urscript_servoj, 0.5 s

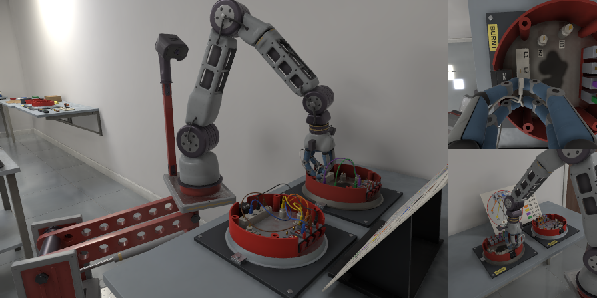R joints 46 14 124 16 40 10, 653 -283 63, 17 8 -98, 38 -93 -1, 0, tips 19 -9 144, 18 0 142, -18 7 146, -18 -8 145. Torso joints 285. Base. Camera 23 -1037 414, 34 90 -27, 93 -36 -2
servoj([0.7976, 0.2379, 2.1569, 0.2766, 0.7066, 0.1824])
rq_move(255)
set_thumb([0.019, -0.009, 0.144])
set_index([0.018, 0.000, 0.142])
set_middle([-0.018, 0.007, 0.146])
set_ring([-0.018, -0.008, 0.145])
set_torso([0.285])
set_base([0.000, 0.000, 0.0000])

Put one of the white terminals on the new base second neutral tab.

servoj([0.7984, 0.2157, 2.1492, 0.2691, 0.7286, 0.1921])
set_thumb([0.019, 0.026, 0.118])
set_index([0.018, -0.042, 0.100])
set_middle([-0.018, -0.044, 0.095])
set_ring([-0.018, 0.041, 0.099])
